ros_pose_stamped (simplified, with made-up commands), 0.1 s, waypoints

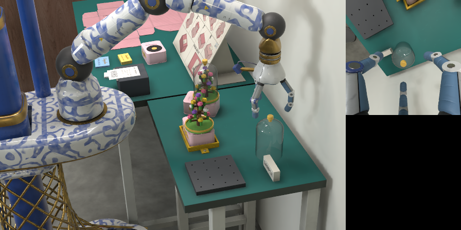R 596 -222 174, -1 1 -100, 81 59 0, 98, tips 0 -57 147, 50 29 147, -50 29 147. Base. Camera 89 -1597 1053, 14 84 -53, 98 -19 -5
pose: {position: {x: 0.5955, y: -0.2217, z: 0.1742}, orientation: {x: -0.454, y: -0.891, z: -0.003, w: 0.008}}
gripper: {position: 0.0985}
thumb: {thumb_x: 0.0000, thumb_y: -0.0570, thumb_z: 0.1470}
index: {index_x: 0.0498, index_y: 0.0285, index_z: 0.1466}
middle: {middle_x: -0.0497, middle_y: 0.0285, middle_z: 0.1470}
base: {forward: 0.0000, left: 0.0000, turn_left: 0.000}

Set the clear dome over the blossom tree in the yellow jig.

pose: {position: {x: 0.6044, y: -0.2272, z: 0.1602}, orientation: {x: -0.458, y: -0.889, z: -0.004, w: 0.003}}
gripper: {position: 0.0988}
thumb: {thumb_x: 0.0000, thumb_y: -0.0572, thumb_z: 0.1470}
index: {index_x: 0.0503, index_y: 0.0288, index_z: 0.1473}
middle: {middle_x: -0.0500, middle_y: 0.0287, middle_z: 0.1470}
base: {forward: -0.0003, left: -0.0004, turn_left: 0.000}
